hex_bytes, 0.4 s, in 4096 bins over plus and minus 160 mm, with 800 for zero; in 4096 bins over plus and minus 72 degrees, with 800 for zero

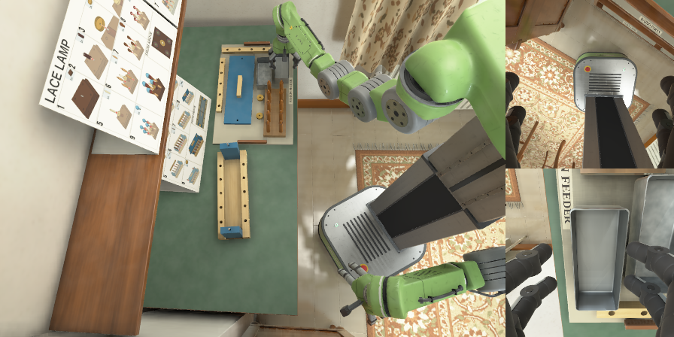R 40 1129 865, 0 100 0, -100 0 2, 69, tips 19 -42 147, 18 42 147, -18 43 147, -18 -42 146. L 223 991 -25, 0 100 0, -46 0 89, 126, tips 18 74 147, 18 -74 147, -18 -74 147, -18 74 147. Base. Camera 1213, -8 94 33, 100 8 0

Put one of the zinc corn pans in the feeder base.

80680A80980080080073F800800800800800800800800800800800800800800800800800800000800800800800800800800800800800800800800800800
